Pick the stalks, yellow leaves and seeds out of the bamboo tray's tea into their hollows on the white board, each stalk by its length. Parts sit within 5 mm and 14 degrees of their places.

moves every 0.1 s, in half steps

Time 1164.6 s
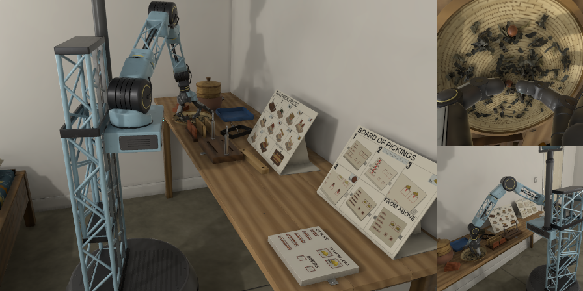C524 R461698792518598508591481538017t500479658i530625657m500519660r470625657e437547707

hold
hold
hold
hold
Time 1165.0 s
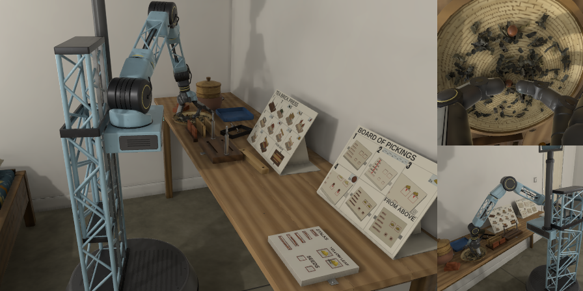C524 R461698792518598508591480538017t500479658i530625657m500519660r470625657e437547707

hold
hold
hold
hold
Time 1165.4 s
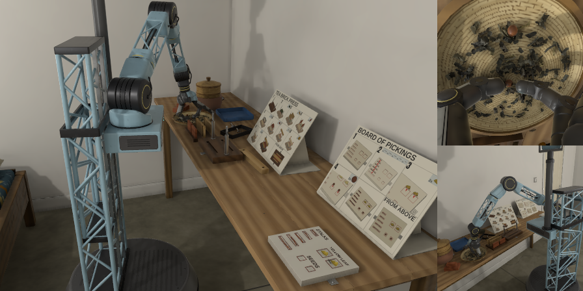C524 R461698792518598508591480538017t500479658i530625657m500519660r470625657e437547707

hold
hold
hold
hold
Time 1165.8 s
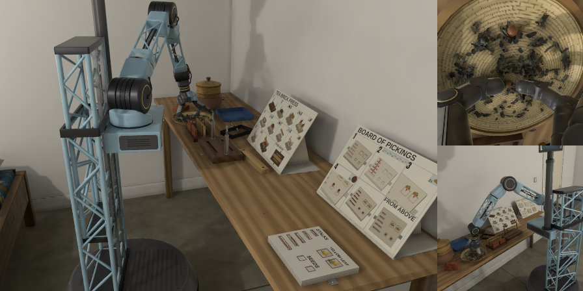C524 R461698792518598508591480538017t500479658i530625657m500519660r470625657e437547707

hold
hold
hold
hold
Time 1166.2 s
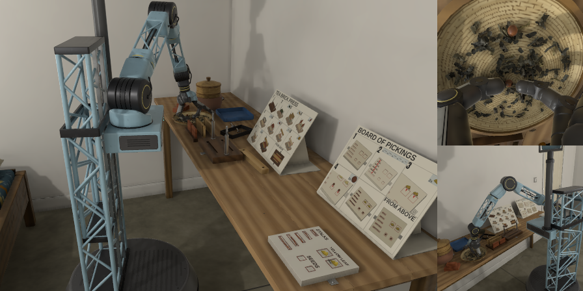C524 R461698792518598508591480538017t500479658i530625657m500519660r470625657e437547707

hold
hold
Rt500501500m500498500
R499500498t500505500m500495500
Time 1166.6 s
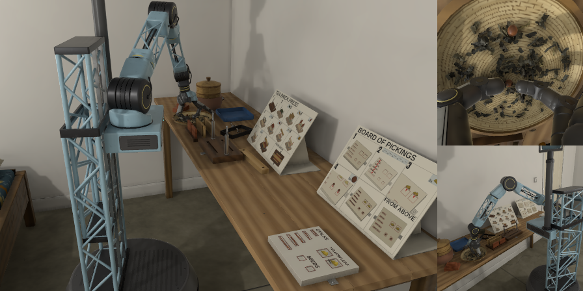C524 R461698792518598508591480538015t500479658i530625657m500518660r470625657e437547707

Rm500495500
Rt500504500m500495500
Rt500504500m500495500
Rt500504500m500495500
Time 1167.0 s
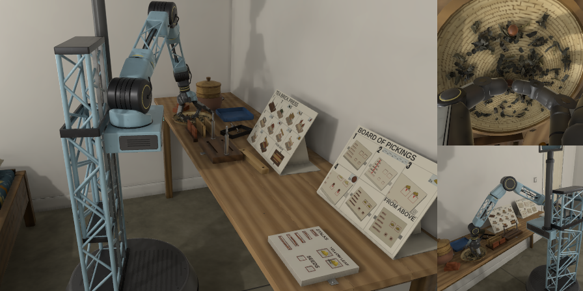C524 R461698792518598508591480538005t500484658i530625657m500513661r470625657e437547707

Rt500500499m500498499
Rt500502498i500495504m500495497r500495504
Ri500493506r500493506
Ri500492506r500493506
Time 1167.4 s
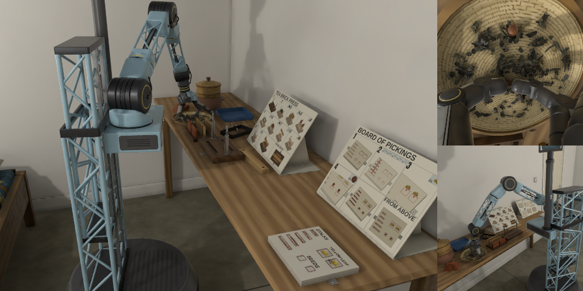C524 R461698792518598508591480538005t500484658i530619661m500512661r470620661e437547707

Ri500492506r500492506
Ri500493505
hold
Ri500497502r500497502
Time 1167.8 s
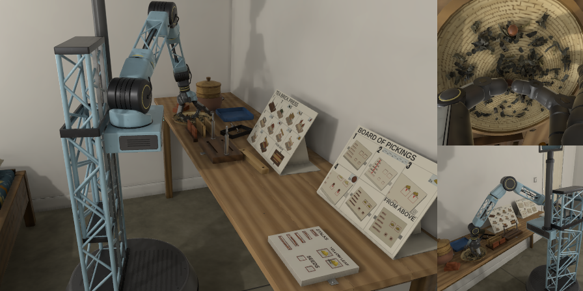C524 R461698792518598508591480538005t500484658i530612667m500512661r470613666e437547707

hold
hold
hold
R499494498
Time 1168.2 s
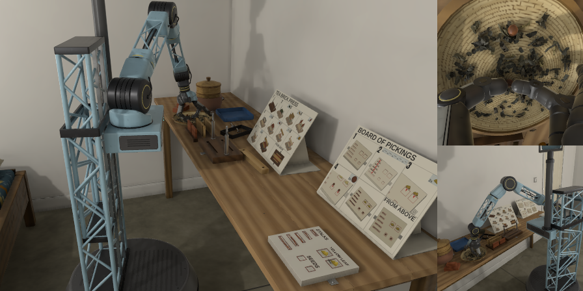C524 R461698791518598508591480538005t500484658i530611667m500512661r470612667e437547707

R499486498
R500480500
R501476502
R502470501
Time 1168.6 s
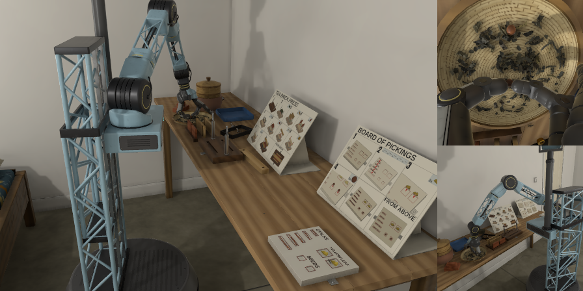C524 R461694792518598508590480538005t500484658i530611667m500512661r470611667e437545706

R508464498
R528468494
R550478492
R564488493
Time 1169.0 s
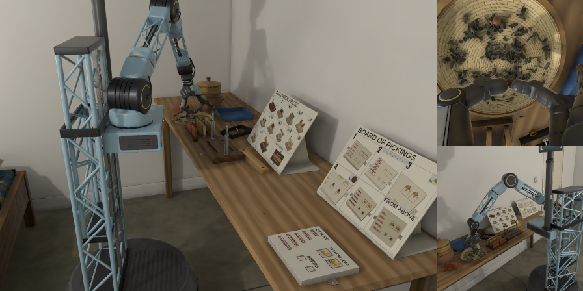C524 R468689790518598508591480538005t500484658i530611667m500512661r470611667e440542703

R562496491
R552498492
R542500493
R524500497
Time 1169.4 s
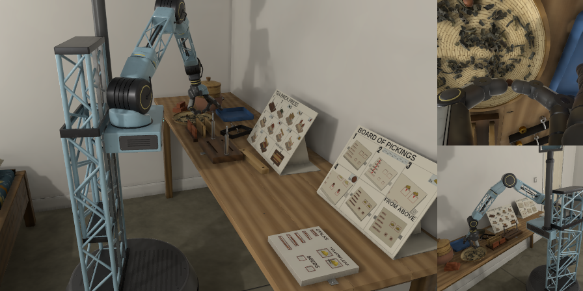C524 R478688789518598507591481538005t500484658i530611667m500512661r470611667e446542701

hold
R500498500
hold
R501498498
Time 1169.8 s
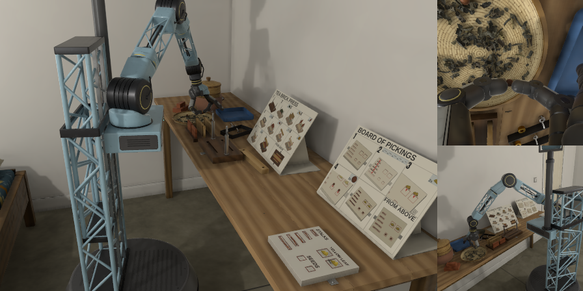C524 R478688789518598508591481538005t500484658i530611667m500512661r470611667e447542701

hold
R500500500
R498500499
hold
hold
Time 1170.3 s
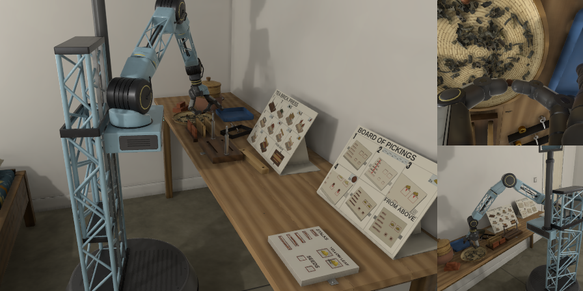C524 R478689789518598507591480538005t500484658i530611667m500512661r470611667e447542701

R500500500
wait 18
R504480491
R508460477
R516448452
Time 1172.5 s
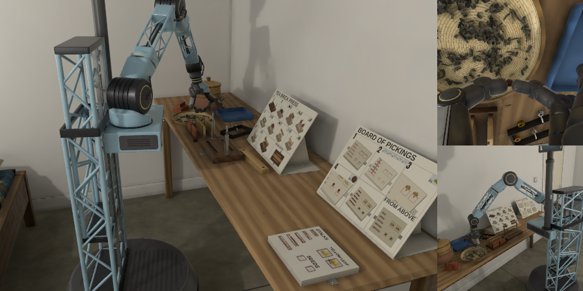C524 R479683786518598508591480538005t500484658i530611667m500512661r470611667e447539699

R522450430
R530450407
R535448388
R539448379
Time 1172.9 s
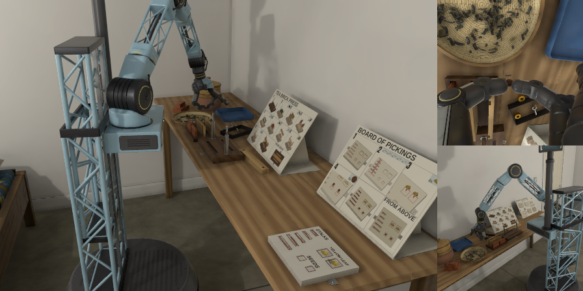C524 R486673766518598508590480538005t500484658i530611667m500512661r470611667e448525686

R541448377497500503500
R540450375
R540450375
R540452375
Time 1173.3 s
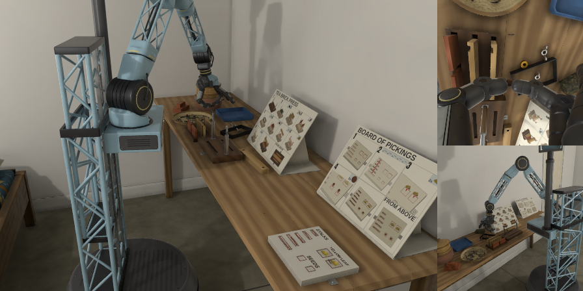C524 R494663740517598508591481538005t500484658i530611667m500512661r470611667e450511666

R542454374
R541460372
R541466370497500503500
R540472368
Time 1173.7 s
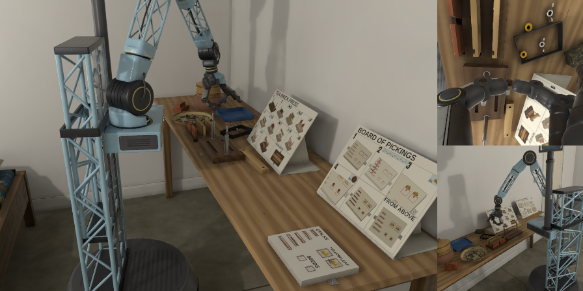C524 R502655713516598507591482538005t500484658i530611667m500512661r470611667e450501647

R542476368
R542482368
R540486367497502503500
R540492367
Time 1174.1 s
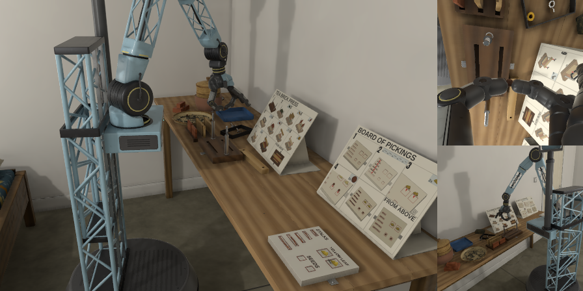C524 R510652686515599507591483538005t500484658i530611667m500512661r470611667e448496630

R540496367
R540500367499500502500
R540504367
R539506365
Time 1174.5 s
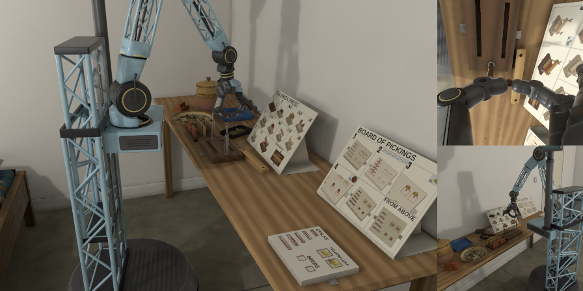C524 R518652658514599507591485538005t500484658i530611667m500512661r470611667e447493619

R537508365498500501500
R537510365496500501500
R540514367
R538518367499500502500
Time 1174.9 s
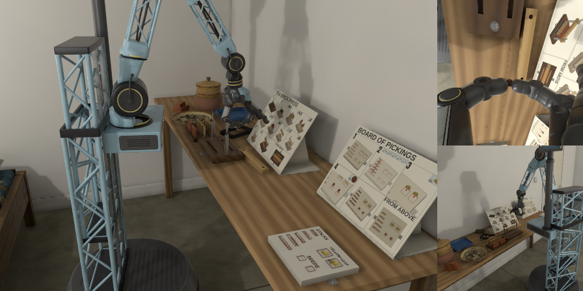C524 R525655630513599506591486538005t500484658i530611667m500512661r470611667e449493610

R535522366499500502500
R535522366
R536522368
R536522368
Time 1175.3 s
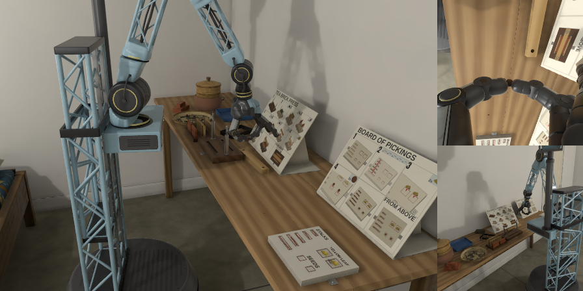C524 R532659603512599506591487538005t500484658i530611667m500512661r470611667e457495601

R535524366496502501500
R535524366
R533524366498500501500
R532522367498500501500
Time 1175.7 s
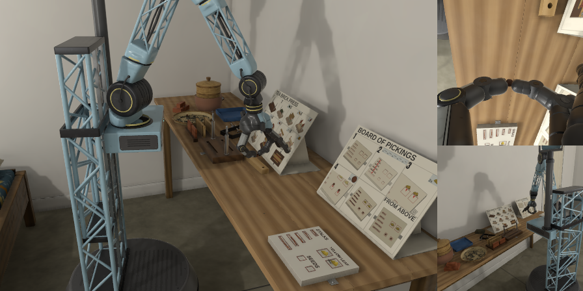C524 R539664575511599505592488538005t500484658i530611667m500512661r470611667e467500589

R533522366
R534524368498500501500
R533524366498500501500
R531524365
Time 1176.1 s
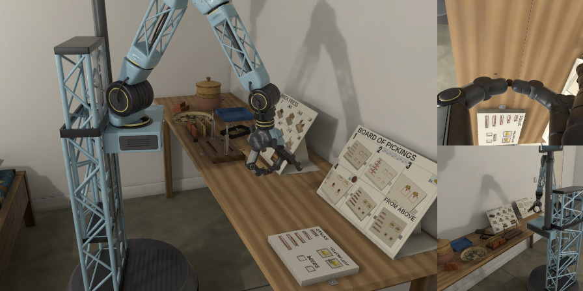C524 R546669547509599504592490538005t500484658i530611667m500512661r470611667e475507575

R532522367498502501500
R532522367
R532522367498500501500
R530524367
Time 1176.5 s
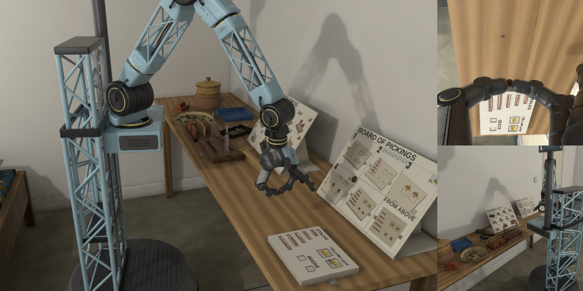C524 R552673519508600504592491538005t500484658i530611667m500512661r470611667e482516559

R530524367
R531524365
R530524367
R528528376
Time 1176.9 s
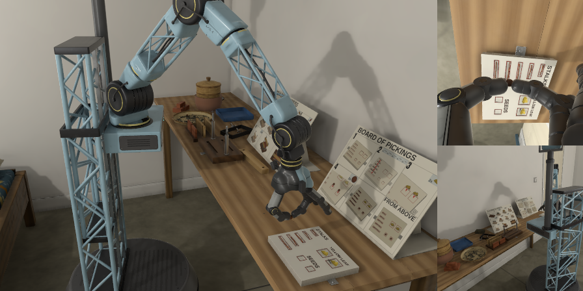C524 R558679492508600504592491538005t500484658i530611667m500512661r470611667e487528544

R525530387
R521534403
R517538420498500501500
R512542445
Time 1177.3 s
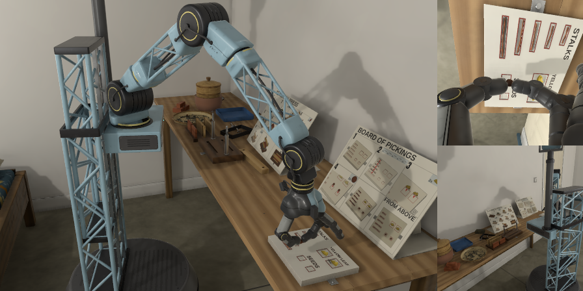C524 R562686473507600504592492538005t500484658i530611667m500512661r470611667e491542531

R508544469
R503536487
R501528496
R500518500
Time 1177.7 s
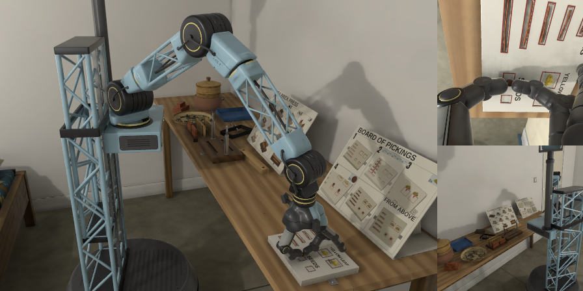C524 R562693470507600504592492538005t500484658i530611667m500512661r470611667e493549528

R501512502
R501506502
hold
R500500500
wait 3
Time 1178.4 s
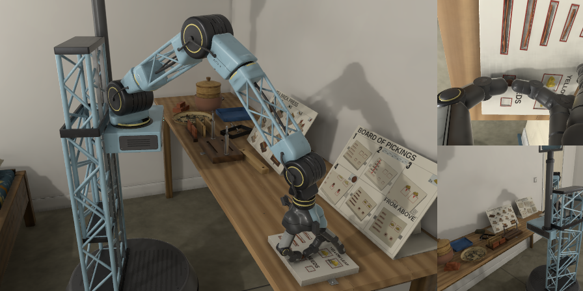C524 R563694470507600503592492538005t500484658i530611667m500512661r470611667e494550527

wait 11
Rt500502499m500496498r500499501
Rt500501499m500498499
Rt500499500m500501500r500500499
Rr500500499
Rt500499500r500501499
Rt500498500i500503498m500503500r500504498
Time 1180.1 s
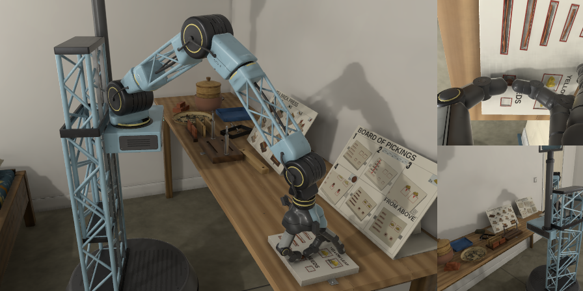C524 R563694470507600503592492538006t500483658i530611667m500513661r470611667e494550527

Rt500496500i500508494m500505500r500507495
Rt500497500i500510492r500509493
Ri500509493r500509493
Ri500506495
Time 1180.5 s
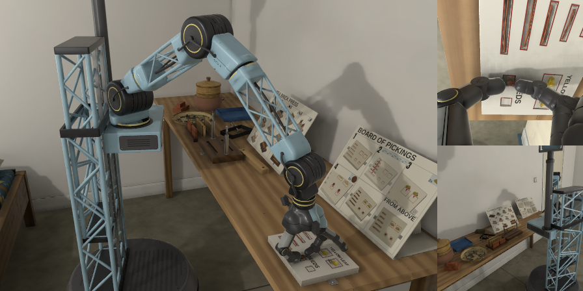C524 R563694470507600503592492538014t500480658i530620660m500518661r470620660e494550527

Ri500504497r500504497
hold
hold
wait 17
R499476504
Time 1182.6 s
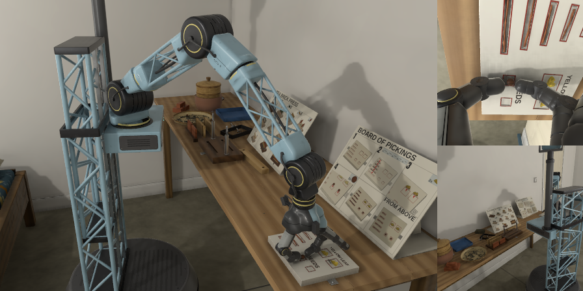C524 R562694470507600503592492538015t500480658i530624657m500518661r470625657e494550527

R497456513
R492444538499496498500
R483450567500490500500
R480452593500486500500
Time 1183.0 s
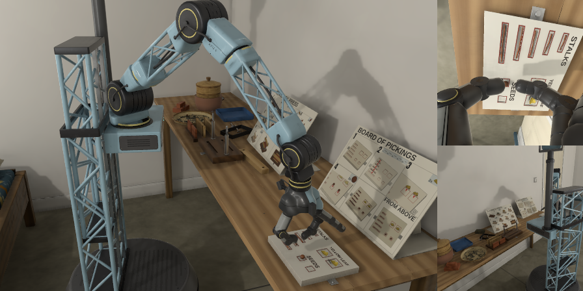C524 R560684479508600503590491542015t500480658i530624657m500518661r470625657e490540533

R475454613500482500500
R472460624500480500500
R469464629502478501500
R470468631502478501500
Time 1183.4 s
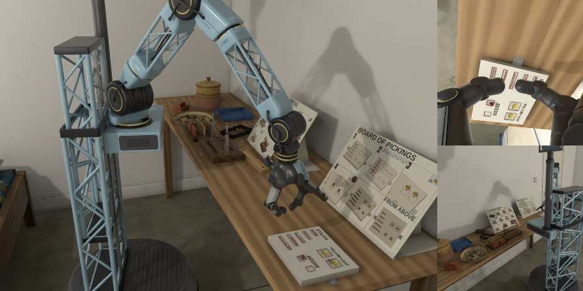C524 R555676505508600504583491555015t500480658i530624657m500518661r470625657e484525545

R469470629502476501500
R470470631502474501500
R470468631502472501500e470452562
R469468629502472499500e468454563
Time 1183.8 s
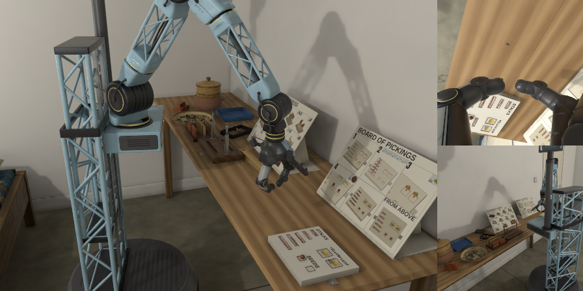C524 R549669532507600506571491570015t500480658i530624657m500518661r470625657e477514558

R467468629502472499500
R467470627502470501500
R467470627502468501500
R467468627504468501500
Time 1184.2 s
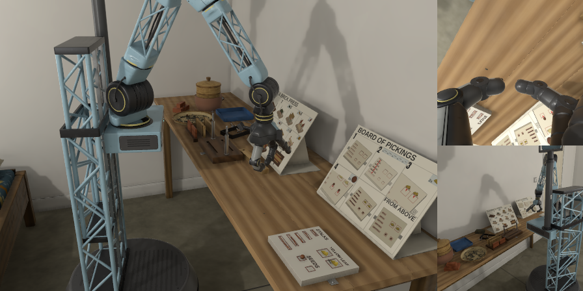C524 R542663558506599508555490583015t500480658i530624657m500518661r470625657e469505570

R465468628504468501500
R465468628502466501500
R465470628502464501500
R465470628502464499500
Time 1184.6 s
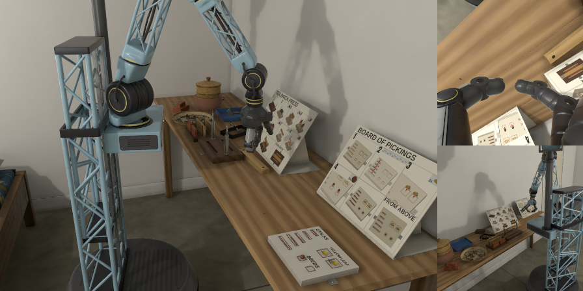C524 R535657585504599510533489594015t500480658i530624657m500518661r470625657e461499582

R465470628504464501500
R464472630504464501500
R463476629504464501500
R463480629504464501500
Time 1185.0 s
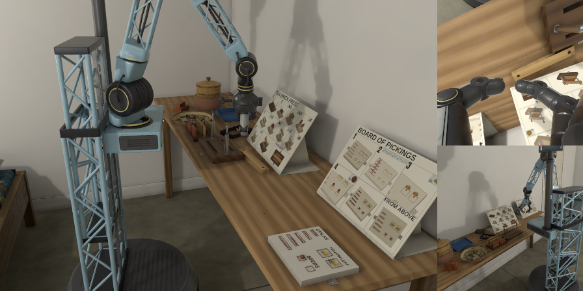C524 R527652611502599512507488599015t500480658i530624657m500518661r470625657e453495591

R464482630504464501500
R464486630502462501500
R460490632502462501500
R460494632504462501500
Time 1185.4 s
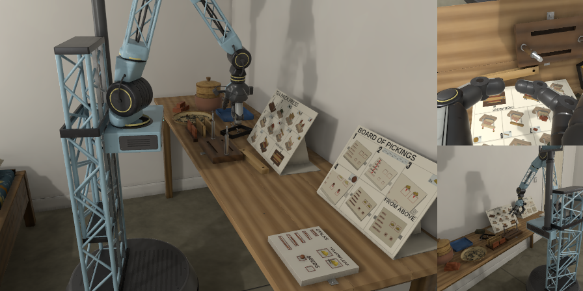C524 R519649638498599512481488597015t500480658i530624657m500518661r470625657e451493598

R460496632504462501500
R460498632505462503500
R460500632505464503500
R460500632504464501500
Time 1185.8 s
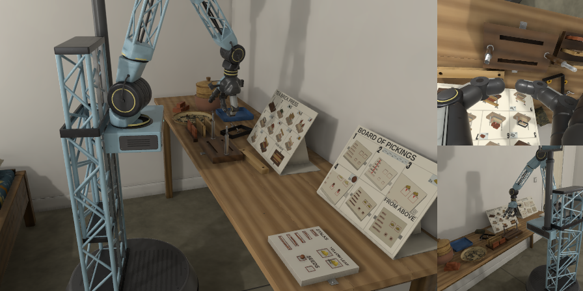C524 R510649665494599513456486589015t500480658i530624657m500518661r470625657e455495604

R457500630502462501500
R458500632502462501500
R457500630505464503500
R453502629505466503500
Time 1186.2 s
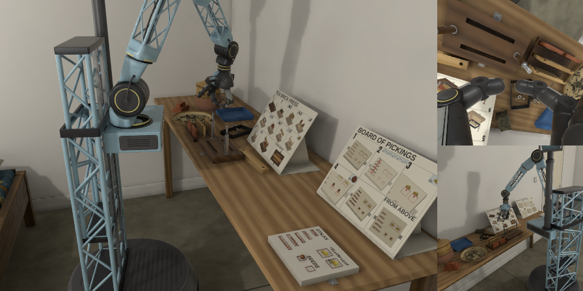C524 R501649692490599511434485574015t500480658i530624657m500518661r470625657e465499613

R452506627502466501500
R453514629502466501500
R452520627502466501500
R451526624504466501500
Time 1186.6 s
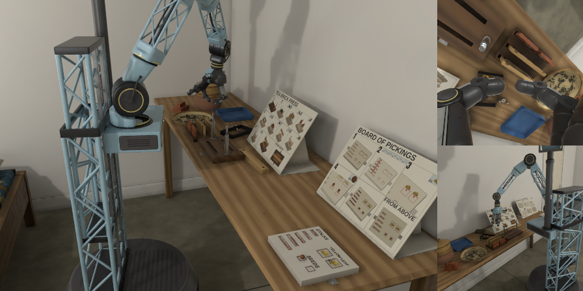C524 R492652718486599509418484555015t500480658i530624657m500518661r470625657e476506627

R451530622502468501500
R451536622502470501500
R451540622502470501500
R450542620504470501500
